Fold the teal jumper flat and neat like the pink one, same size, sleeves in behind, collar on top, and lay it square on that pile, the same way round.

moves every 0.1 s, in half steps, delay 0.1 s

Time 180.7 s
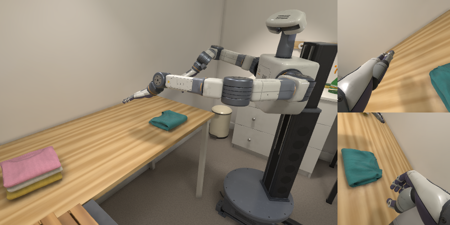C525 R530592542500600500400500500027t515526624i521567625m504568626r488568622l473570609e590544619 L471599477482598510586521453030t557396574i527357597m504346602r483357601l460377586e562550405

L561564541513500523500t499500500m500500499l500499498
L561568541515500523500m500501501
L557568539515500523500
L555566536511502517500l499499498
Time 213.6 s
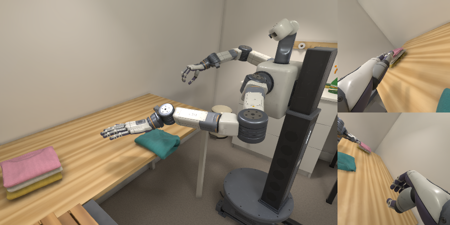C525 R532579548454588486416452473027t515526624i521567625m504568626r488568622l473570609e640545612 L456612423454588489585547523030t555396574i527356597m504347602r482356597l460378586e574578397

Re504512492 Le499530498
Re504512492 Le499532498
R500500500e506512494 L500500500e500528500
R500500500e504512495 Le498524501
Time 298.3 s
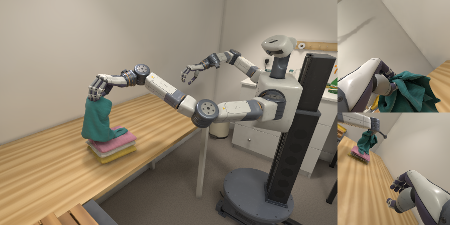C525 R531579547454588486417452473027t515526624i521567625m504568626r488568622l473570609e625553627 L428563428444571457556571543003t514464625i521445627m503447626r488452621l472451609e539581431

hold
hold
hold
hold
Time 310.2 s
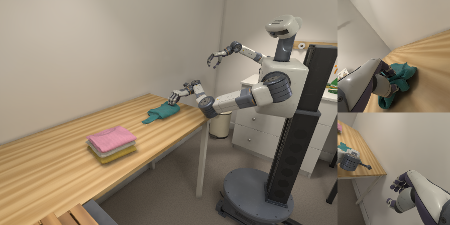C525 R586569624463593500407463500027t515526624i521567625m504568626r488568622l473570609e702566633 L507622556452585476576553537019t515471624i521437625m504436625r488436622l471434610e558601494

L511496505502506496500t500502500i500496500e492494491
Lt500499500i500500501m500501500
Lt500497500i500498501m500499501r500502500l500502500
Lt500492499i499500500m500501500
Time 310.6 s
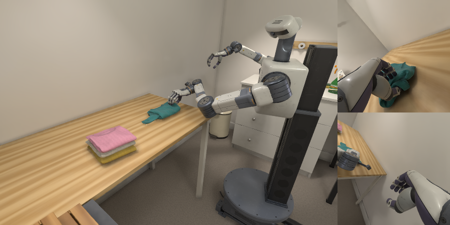C525 R586569624463593500407463500027t515526624i521567625m504568626r488568622l473570609e702566633 L508621557453586479578552535028t515474624i521431625m504432625r488432622l472431609e557600493

Lt500500501m500499500r500501500l500501500
Lt500502500i500502500m500501500r500498500l500498500
hold
L511498505501504497500
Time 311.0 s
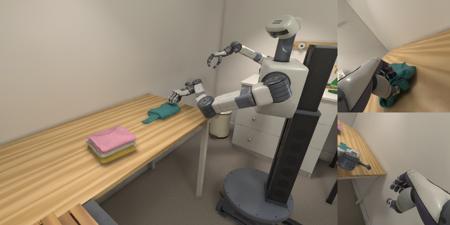C525 R586569624463593500407463500027t515526624i521567625m504568626r488568622l473570609e702566633 L508622557453586479578552535026t515473624i521432625m504432625r488433622l472431609e557600493

L522498512501510494500i500501500
L530494516504514492500
L537488519505518489500
L541474518503522486500e503510493
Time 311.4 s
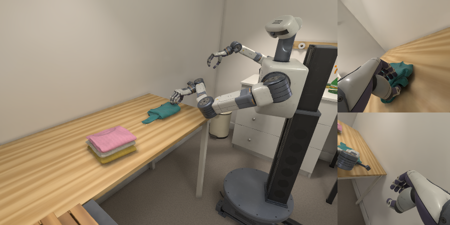C525 R586569624463593500407463500027t515526624i521567625m504568626r488568622l473570609e702566633 L514621560455588484583547530026t515474624i521433625m504433625r488432622l472430609e557601492

L540456514503524483500e509520496
L529440500503526486500e504518488
L512432485502526489500e489504476
L497426471502526492500e472486466
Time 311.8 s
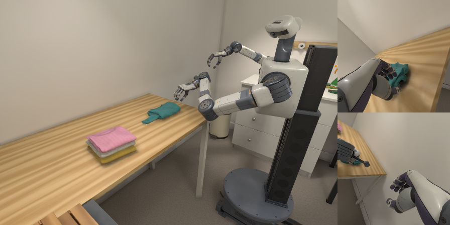C525 R587569624463593500407463500027t515526624i521567625m504568626r488568622l473570609e702566633 L521610562463593494592537514026t515474624i521433625m504433625r488432622l472430609e557604489

L491422465502526492500e465474461
L486424461499526491500
L484428458499526491500
L485438455500524493500
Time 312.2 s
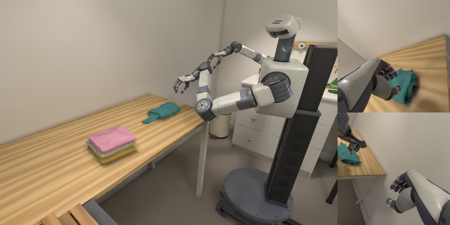C525 R586569624463593500407463500027t515526624i521567625m504568626r488568622l473570609e702566633 L519594554469595501595531496026t515474624i521433625m504433625r488432622l472430609e550598481

L482444452499520496500e464466442
L480448448499518498500e458450429
L477452443499516498500e463450426
L476456439501516497500e476468432
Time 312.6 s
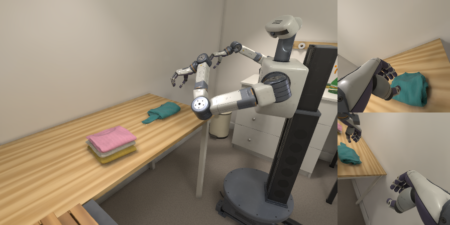C525 R586569624463593500407463500027t515526624i521567625m504568626r488568622l473570609e702566633 L516582544472596505594529481026t515474624i521433625m504433625r488432622l472430609e542589467

L474458436501516497500e486482435
L469458432501516497500
L468460430499518498500
L469462427499518498500
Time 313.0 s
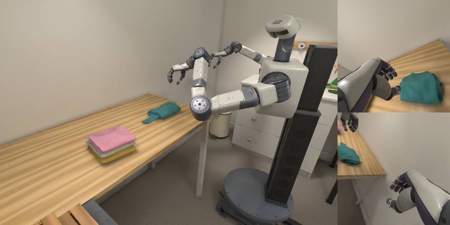C525 R586569624463593500407463500027t515526624i521567625m504568626r488568622l473570609e702566633 L510573530475596509591527470026t515474624i521433625m504433625r488432622l472430609e540586453

L469466427499516498500
L469468427499516498500
L470468429499516498500
L470470429501516497500
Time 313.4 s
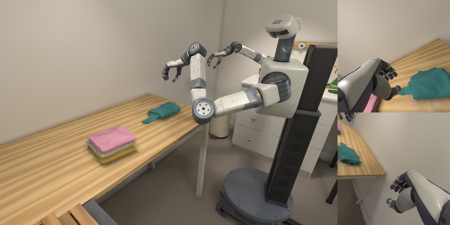C525 R586569624463593500407463500027t515526624i521567625m504568626r488568622l473570609e702566633 L503565514477597511587526458026t515474624i521433625m504433625r488432622l472430609e541584439

L472472429501514497500
L472474429500514500500
L474474428500514500500
L476476427500512500500
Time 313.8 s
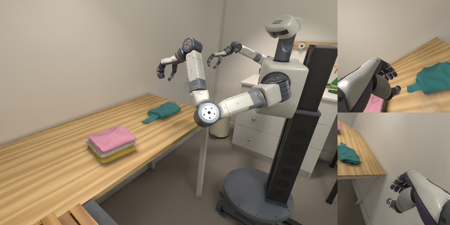C525 R586569624463593500407463500027t515526624i521567625m504568626r488568622l473570609e702566633 L497559499479597514582525448026t515474624i521433625m504433625r488432622l472430609e543582428

L475476426500512500500
L475480430500512500500
L478484438500512500500
L482486447498510501500
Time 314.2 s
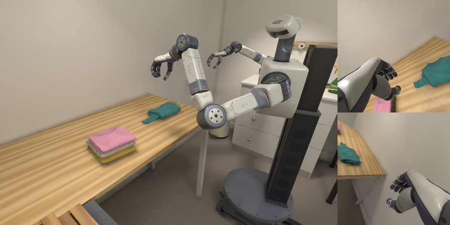C525 R586569624463593500407463500027t515526624i521567625m504568626r488568622l473570609e702566633 L492554483481597516577525441026t515474624i521433625m504433625r488432622l472430609e545580420

L487490458500506500500
L491494475
L496498491500502500500
hold
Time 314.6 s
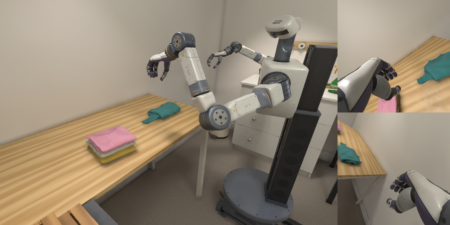C525 R586569624463593500407463500027t515526624i521567625m504568626r488568622l473570609e702566633 L490553476482597517574525438026t515474624i521433625m504433625r488432622l472430609e546579417

hold
R486500493499502498500t500496501i500504500m500504500r500504500l500504500 L497506509t500504500i500496500m500496500r500496500l500496500
R467500483499502496500 L493514522497502499500
R451504473499504496500t500497500 L487522530496504498500
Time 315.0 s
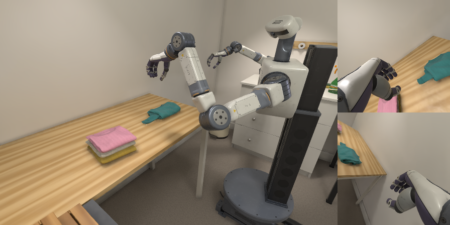C525 R585569623463593500407463501030t515524624i521569625m504570626r488570622l473572609e699563635 L490553477481597516574525437030t515475624i521431625m504431625r488430622l472428609e546579418

R440506468499506496500 L484526537498506497500
R431506462500506493500 L484528544498508497500
R426508458499508491500 L483532547496508498500
R422512455500508493500 L482536548496508498500
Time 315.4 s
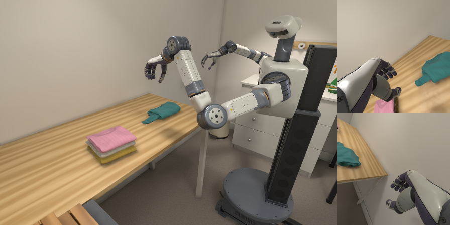C525 R571570616468595501405468505034t515522624i521571625m504572626r488572622l473574609e683554640 L486559485485598515571521433034t515477624i521429625m504429625r488428622l472427609e544581424

R425516456500508493500 L482536548495508496500
R428516457500508493500e408458503 L482536548495508496500
R428518457498508494500e406458495 L483536547496508498500
R429520458498508494500 L485538546498508497500
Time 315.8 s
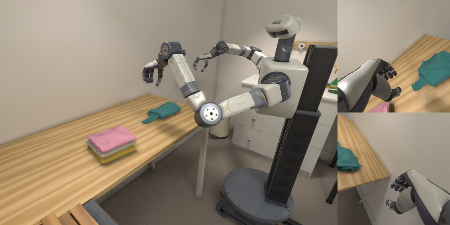C525 R555574606474597502404474511034t515522624i521571625m504572626r488572622l473574609e662545640 L482567496488599512567517428034t515477624i521429625m504429625r488428622l472427609e542582431

R431522457500508493500 L485538546498508497500
R431522457500508493500 L485540546496508498500
R432522459500508493500 L485540546496508498500
R432522459500506493500 L484540544496508498500
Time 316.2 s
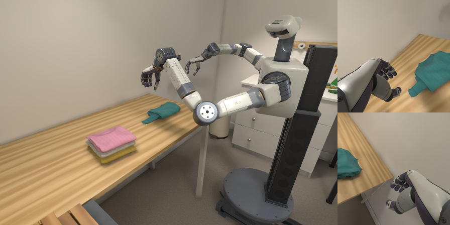C525 R540579597480598503404480517034t515522624i521571625m504572626r488572622l473574609e641540636 L479576506491599510563513423034t515477624i521429625m504429625r488428622l472427609e541584439

R434524458498506494500 L484540544496508498500
R431526454497508492500e415488458 L486540548496506498500
R427530452497508492500 L487540552496506498500
R425534449498506494500 L485540550496506498500
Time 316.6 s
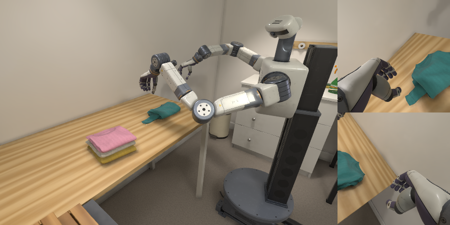C525 R525584587486599503404486522034t515522624i521571625m504572626r488572622l473574609e622538627 L476584516494600507559509420034t515477624i521429625m504429625r488428622l472427609e540585447

R424540447497506492500 L485542550495506496500
R425542449497508492500 L487544552496506498500
R429544451498508494500 L487544552496506498500
R437550455498506494500 L487546545496506498500
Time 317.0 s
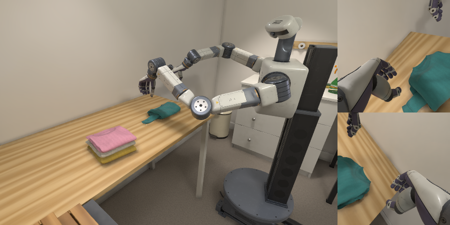C525 R509593576492600501404492528034t515522624i521571625m504572626r488572622l473574609e604541614 L473594527497600504555505417034t515477624i521429625m504429625r488428622l472427609e540584457

R444554463497506492500 L489550541496506498500
R455556472497508492500 L490554533496506498500
R465558480498508494500 L490556525496506498500
R477558491499504496500 L494558516
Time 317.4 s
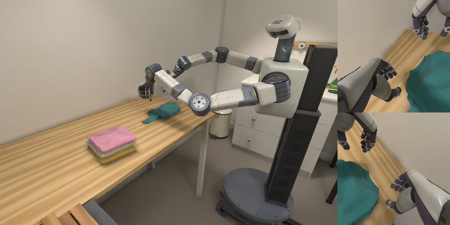C525 R498605568499600500406499533034t515522624i521571625m504572626r488572622l473574609e593549602 L470605535499600501551501414034t515477624i521429625m504429625r488428622l472427609e540584465

R486558497 L497560509497502499500
R494552502500502500500 L498552504
R498542501 L499540503
R500522500 L500524500
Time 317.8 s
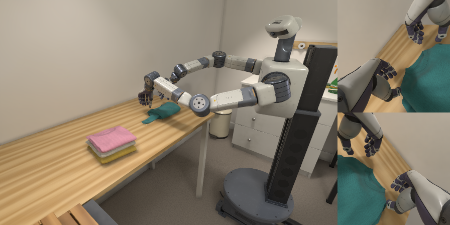C525 R496617568501600500406501534034t515522624i521571625m504572626r488572622l473574609e591555599 L469617537500600499550499413034t515477624i521429625m504429625r488428622l472427609e542588466

hold
R500500500
hold
R499502498 L500502500
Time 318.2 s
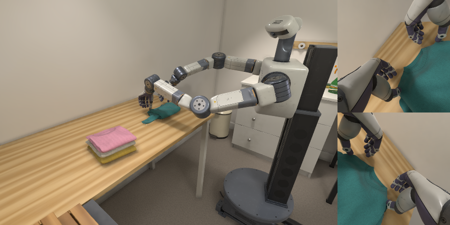C525 R496619568500600500406500534034t515522624i521571625m504572626r488572622l473574609e591555599 L469619537500600499550499413034t515477624i521429625m504429625r488428622l472427609e542589466

R498514494 L499514503
R499530488 L501528504
R498536489 L501534504
R498532494 L499532503
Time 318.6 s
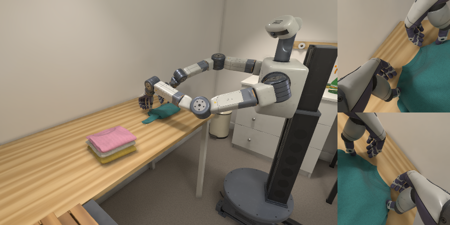C525 R495624566500600500406500534034t515522624i521571625m504572626r488572622l473574609e590558598 L469624537500600499550499413034t515477624i521429625m504429625r488428622l472427609e543591467

R501524497 L499524503
R500514500 L500514500
R500510500 L500512500
L499510498t501500501
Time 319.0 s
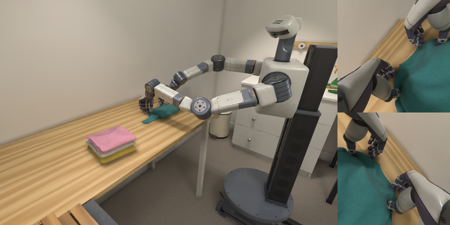C525 R496626565500600500406500535033t515523624i521571625m504572626r488572622l473574609e590559597 L470626538500600499550500413034t514478624i521429625m504429625r488428622l472427609e543592468

R499508498
Rt501499501
hold
Rt501498501 L498510501
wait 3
Rt502497501 Lt502501500
Rt501504500i500495500m500494500r500495500l500495500 Lt501494500i500505500m500505500r500506500l500505500
Rt501505500 L499508498
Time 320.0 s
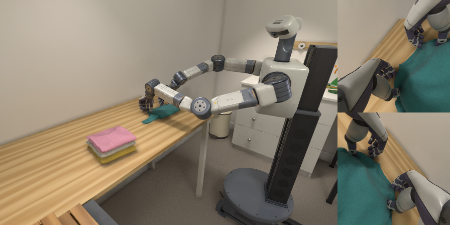C525 R496626565500600500406500535032t515524625i521570625m504570626r488571622l473573609e589559597 L470626538500600499550499413033t514477625i521430625m504430625r488429622l472428609e543591468

R500508500t501506500i500495500m500494500r500495500l500495500 Li500505500m500505500r500506500l501505500
R498506501t500505500i500494500m500494500r500495500l500495500 Lt500494500i500505500m500505500r500506500l501505500
Rt500505500m500494500r500495500l500495500 Li500505500m500505500r500506500l500505500
Rt500506500i500494500m500494500r500495500l500495500 Lt500494500i500505500m500505500r500506499l500505500
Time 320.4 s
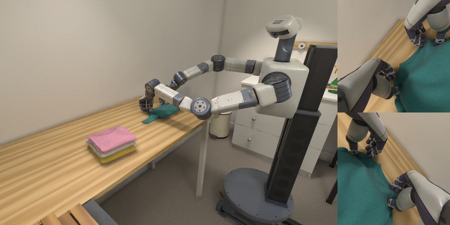C525 R496626565500600500406500534019t515529625i521563626m504562626r488564622l472566609e590559597 L470626538500600499550499413020t515472625i521437625m504437625r488438622l473435609e543592467

Rt500506500i500494500m500494500r500495500l500495500 Lt500493500i500505500m500505500r500506499l500505500
Rt500506500i500494500m500494500r500495500l500495500 Lt500493499i500505500m500505500r500506500l500505500
Rt500507499i500494499m500494499r500495500l500495500 Lt500492499i500505500m500505500l500505500
Rt501507499i500493499m500494499r500494500l500495500 Lt500493499i500506500m500505500r500505500l500505500
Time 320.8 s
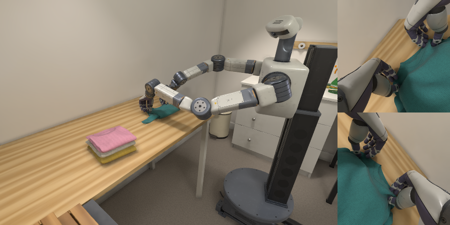C525 R496626565500600500406500535007t514534625i521556626m504555626r488558622l472559609e590559597 L470626538500600499550499413009t515466625i521442626m504443626r488445622l472441609e543592467

Rt501507500i500494500m500494500r500494500l500495500 Li500506500m500506500r500505500l500505500
Rt500506500i500495500m500495500r500494500l500494500 Lt500494499i500506499m500506499r500505500l500505500
Rt500501499i500493498m500494499r500494500l500494500 Lt500499500i500507499m500507499r500505500l500506500
Rt501512497i499493498m500496498r500495500l500495500 Lm500506499l500505500
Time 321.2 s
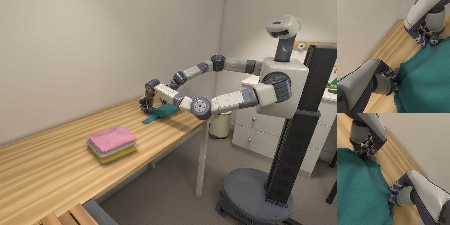C525 R496626565500600500406500535001t515536626i522552626m504551626r487550622l472552610e590559597 L470626538500600499550500413001t515464625i521448626m504449626r488451622l472447609e543592467

Rt502526490i498487495m501493496 Lt501491498m500502499
Rt504538482i498481491m501491494 Lt502476492i499511496m500505497
Rt505540480i498478490m501489494 Lt504465484i498517492m501508495
Lt505464481i497520490m501509495
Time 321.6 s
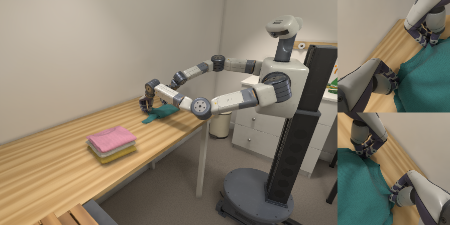C525 R495626565500600500406500535000t514538625i520552626m502549625r487547622l472549609e590559597 L470626538500600499550500413000t514455623i522451625m504452624r488453622l472451609e543592467

L498504501t506470483i497519490m501509495
Rt505539480m503490495
Rm503490495 L497506499m501509496
L497506499i497518491
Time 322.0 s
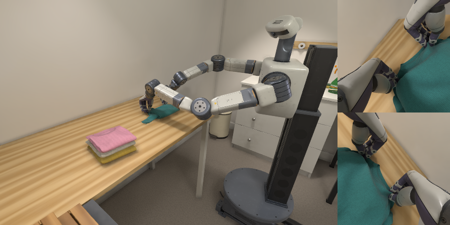C525 R495626565500600500406500535000t515539625i521552626m502548625r487547622l472549609e590559597 L470626538500600499550500413000t513454623i521452625m503452624r488453622l472451609e543592467

Ri497477489
hold
Ri497477489 L499506498
hold
L497508499
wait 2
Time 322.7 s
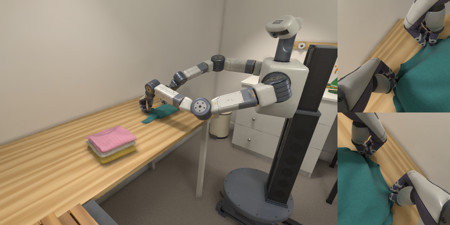C525 R496626565500600500406500535000t515539625i522553626m502548625r487547622l472549609e590559597 L470627538499600500550500413000t512454622i522453625m502452624r488453622l472451609e543592467

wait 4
R501486497 L501486497
R502466496 L501466494
R502454496 L503452493502500499500
R507450496501498502500 L507448493
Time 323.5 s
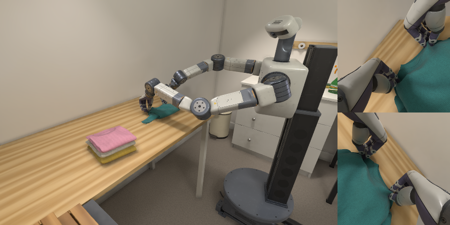C525 R496622565500600500406501534000t516540625i522553626m502548625r487547622l472549609e590556598 L470622537500600499550499413000t512454622i522453625m502452624r488453622l472451609e542590466

R508452494 L510452493503500501500
R510454493501500502500 L511454491
R512454489502500503500 L511456488503500501500
R514458488502500503500m503490495 L514458488504500502500
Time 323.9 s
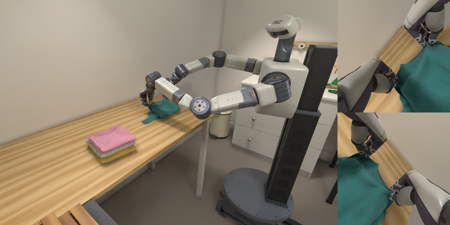C525 R498612564499600501406499534000t516540625i522553626m502548625r487547622l472549609e592550600 L472612535500600501550501413000t512454622i522453625m502452624r488453622l472451609e541589463

R509474492 L510474493
R503492498
hold
hold
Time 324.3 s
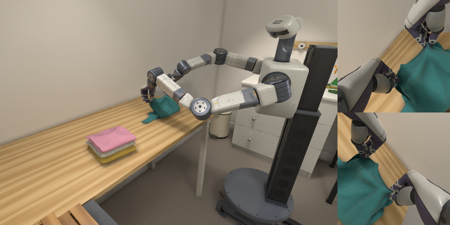C525 R499607562498600501406497534000t516540625i522553626m502547625r487547622l472549609e592548600 L473607534499600503550503413000t512454622i522453625m502452624r488453622l472451609e541589461

hold
hold
hold
R503488498499500503500 L503488498503500501500
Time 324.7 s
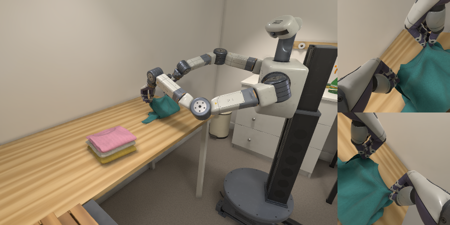C525 R499607562498600501406497534000t516540625i522553626m502547625r487547622l472549609e592548600 L473607534499600503550503413000t512454622i522453625m502452624r488453622l472451609e541589461

R507474496501500504500 L506474494
R510460493502502506500 L511460491504500502500
R512452489503502508500 L512450489508500504500
R511444491504500509500 L509442492509500506500
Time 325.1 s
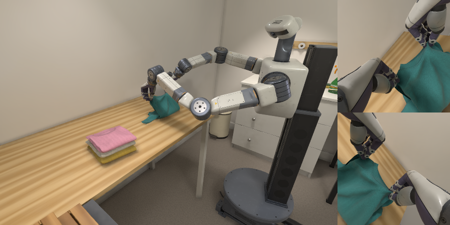C525 R500601561494600502406494535000t516540625i522553626m502547625r487547622l472549609e594544601 L475601533497600505550506413000t512454622i522453625m502452624r488453622l472451609e541589458

R508438494504500509500 L506438494511500505500
R504434499503500512500 L503434498512500507500
R501434502505500516500 L499434498514500507500
R498434504507500517500 L496434501516500509500
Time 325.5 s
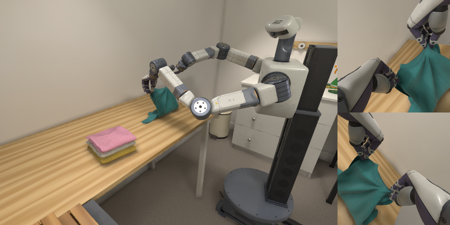C525 R502587560485599505407484534000t516540625i522553626m502547625r487547622l472549609e597537603 L476587532492599514549516414000t512454622i522453625m502452625r488453622l472451609e540586457

R494434506507500517500 L493434504516500509500
R493436507507500517500 L492436506516500509500
R491438508505500516500 L490438507516500509500t507471484
R487438513505500516500 L487440509514500507500
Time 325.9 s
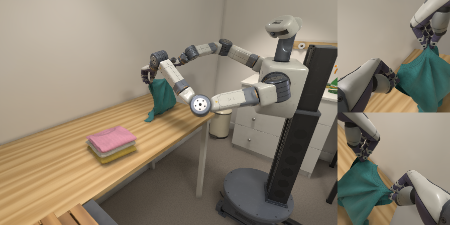C525 R500573562472596510410471533000t516540625i522553626m502547625r487547622l472549609e600531603 L474573533486596525548529417000t512454622i522453625m502452625r488453622l472451609e539582457

R482440517505500516500 L483438514516500509500
R480442520507500517500 L481442518516500509500m503509495
R477444523507500517500 L479442519516500509500
R475444524505500516500 L476444518514500507500
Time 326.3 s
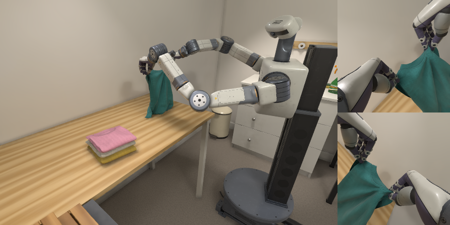C525 R496560566461591514415459531000t516540625i522553626m502547625r487547622l472549609e602528603 L470560537480591536545541421000t514453623i522452625m505451625r488453622l472451609e538576461

R475446524504500514500 L476448521513500508500
R474450527504500514500 L474450527512500507500
R474454534505500511500 L475452531511498505500
R475456535504500509500 L477458534509498506500
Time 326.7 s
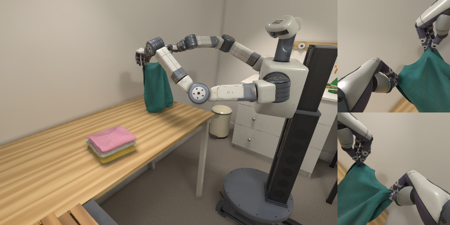C525 R489548571452586517419449530000t516540625i522553626m502547626r487547622l472549609e602526603 L464548542476586544543551425000t516454623i523450626m508450626r488453622l472451609e538567467

R480462535503500508500 L480464532506500506500
R483470528503500508500 L483472525505500504500
R487480520502500506500 L487480520505500504500
R493490512 L493490512
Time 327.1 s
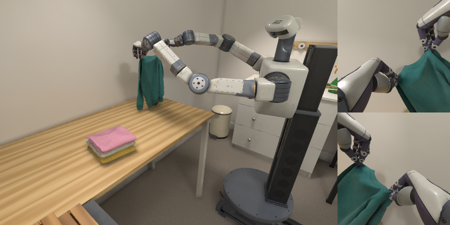C525 R485540579448583519422444529000t516540625i522553626m502547626r487547622l472549609e602525602 L460541549473583548542555428000t516454623i523450626m508450626r488453622l472451609e539559473

hold
hold
hold
hold
